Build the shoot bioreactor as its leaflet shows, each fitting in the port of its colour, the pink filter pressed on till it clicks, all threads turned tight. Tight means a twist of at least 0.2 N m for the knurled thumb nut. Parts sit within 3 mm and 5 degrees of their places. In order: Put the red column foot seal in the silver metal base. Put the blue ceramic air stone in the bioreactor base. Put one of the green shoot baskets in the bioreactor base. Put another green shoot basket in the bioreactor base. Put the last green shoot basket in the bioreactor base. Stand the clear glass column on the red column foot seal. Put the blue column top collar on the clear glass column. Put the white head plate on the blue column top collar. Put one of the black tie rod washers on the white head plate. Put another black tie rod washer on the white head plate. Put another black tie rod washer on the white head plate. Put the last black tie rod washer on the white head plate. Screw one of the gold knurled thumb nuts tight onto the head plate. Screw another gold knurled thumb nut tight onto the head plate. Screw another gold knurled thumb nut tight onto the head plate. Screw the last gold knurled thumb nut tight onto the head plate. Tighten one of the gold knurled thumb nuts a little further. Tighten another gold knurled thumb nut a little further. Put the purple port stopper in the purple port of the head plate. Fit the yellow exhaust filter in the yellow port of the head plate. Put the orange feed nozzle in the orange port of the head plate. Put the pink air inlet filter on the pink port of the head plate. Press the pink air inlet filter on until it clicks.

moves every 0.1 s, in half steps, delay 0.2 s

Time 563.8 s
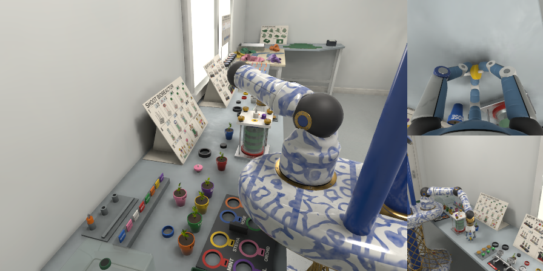C529 R570645527500600500509500400016t500486646i514508646m485508646e531555461

hold
hold
hold
hold
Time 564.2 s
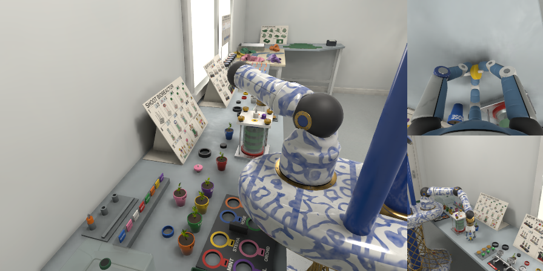C529 R570645527500600500509500400016t500486646i514508646m485509646e531555461

Rt500504498i495498498m506496497
Rt500501499i499499499m502499499
Rt500499500i501500500m499500500
Rt500499500i501501500m499501500
Rt500498500i502501500m498501500
Rt500497500i502501500m498501500
Rt500492500i506504500m495503500
